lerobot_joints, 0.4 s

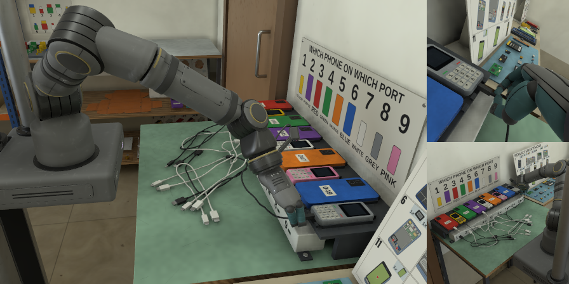R joints 64 51 52 95 81 -51 -48, 536 -295 65, 38 1 -93, 1 -100 0, 0, tips 11 34 89, 16 42 91, 5 37 53. Torso joints 564. Base. Camera 297 -776 502, 14 88 -46, 99 -15 1
{"j1.pos": 64.4, "j2.pos": 51.2, "j3.pos": 51.6, "j4.pos": 95.4, "j5.pos": 81.4, "j6.pos": -51.1, "j7.pos": -47.7, "grip.pos": 0, "thumb_x.pos": 11.1, "thumb_y.pos": 34.2, "thumb_z.pos": 88.9, "index_x.pos": 16.1, "index_y.pos": 42.3, "index_z.pos": 91.0, "middle_x.pos": 5.1, "middle_y.pos": 37.3, "middle_z.pos": 53.4, "t1.pos": 564.1, "forward.pos": 0.0, "left.pos": 0.0, "turn_left.pos": 0.0}

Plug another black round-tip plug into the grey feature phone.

{"j1.pos": 64.4, "j2.pos": 51.1, "j3.pos": 51.6, "j4.pos": 95.5, "j5.pos": 81.4, "j6.pos": -51.0, "j7.pos": -47.7, "grip.pos": 22, "thumb_x.pos": 14.8, "thumb_y.pos": 18.3, "thumb_z.pos": 91.9, "index_x.pos": 14.2, "index_y.pos": 59.7, "index_z.pos": 91.8, "middle_x.pos": 5.1, "middle_y.pos": 36.3, "middle_z.pos": 58.4, "t1.pos": 564.1, "forward.pos": 0.0, "left.pos": 0.1, "turn_left.pos": 0.0}
